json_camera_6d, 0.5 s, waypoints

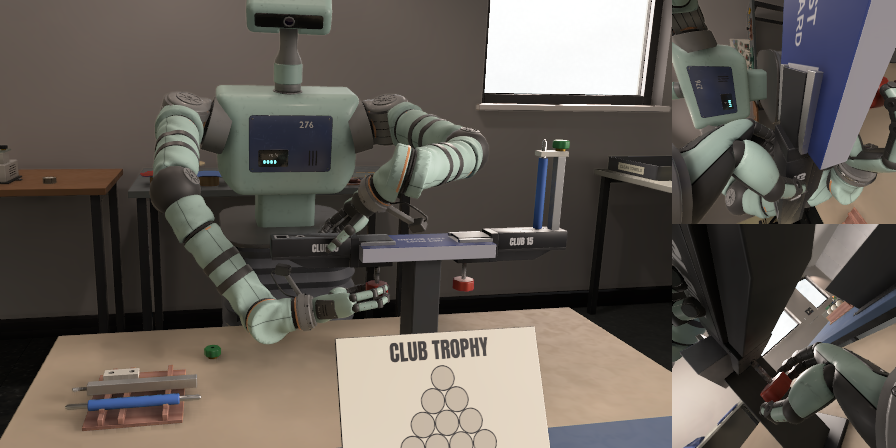R 70 117 1149, 82 -25 52, 55 5 -83, 38, tips 13 13 105, 18 65 105, 3 62 105. L -12 34 1120, -67 74 4, 18 22 -96, 34, tips 11 -12 104, 17 -59 105, 2 -59 105. Base. Camera 498, 2 -98 -22
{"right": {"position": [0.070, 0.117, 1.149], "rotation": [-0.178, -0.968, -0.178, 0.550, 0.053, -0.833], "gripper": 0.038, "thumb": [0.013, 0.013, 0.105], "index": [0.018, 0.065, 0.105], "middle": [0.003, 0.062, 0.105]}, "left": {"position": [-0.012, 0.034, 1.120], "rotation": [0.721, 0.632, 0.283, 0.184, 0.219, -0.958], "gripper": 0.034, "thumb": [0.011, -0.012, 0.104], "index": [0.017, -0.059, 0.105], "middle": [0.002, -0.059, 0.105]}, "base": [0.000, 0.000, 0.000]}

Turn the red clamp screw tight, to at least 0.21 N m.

{"right": {"position": [0.069, 0.113, 1.155], "rotation": [-0.086, -0.995, -0.041, -0.266, 0.063, -0.962], "gripper": 0.050, "thumb": [0.013, 0.008, 0.104], "index": [0.017, 0.071, 0.105], "middle": [0.003, 0.070, 0.105]}, "left": {"position": [-0.012, 0.032, 1.120], "rotation": [0.723, 0.631, 0.281, 0.184, 0.217, -0.959], "gripper": 0.019, "thumb": [0.014, -0.047, 0.094], "index": [0.017, -0.037, 0.097], "middle": [0.003, -0.048, 0.101]}, "base": [0.000, 0.000, 0.001]}
